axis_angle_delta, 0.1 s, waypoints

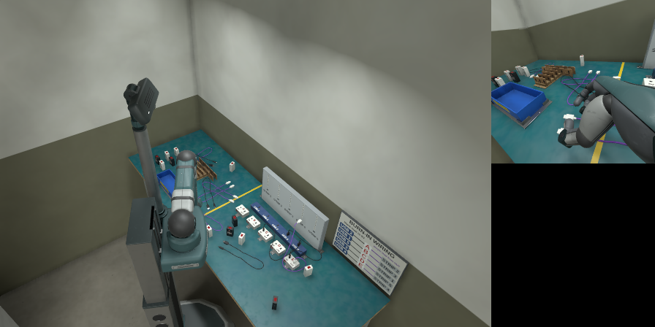R 64 495 86, -49 59 -64, 77 64 0, 18, tips 17 24 106, 17 70 108, 6 43 75. Base. Camera 177 -955 1617, 11 75 -65, 99 -14 1

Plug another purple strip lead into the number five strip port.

position: -0.2 -0.1 -4.4; rotation: -0.16 -0.17 -0.97 0.2; gripper: 1.9; thumb: 0.0 -0.1 0.0; index: 0.0 0.0 0.1; middle: 0.0 0.0 0.0
base: 0.0 0.0 0.0
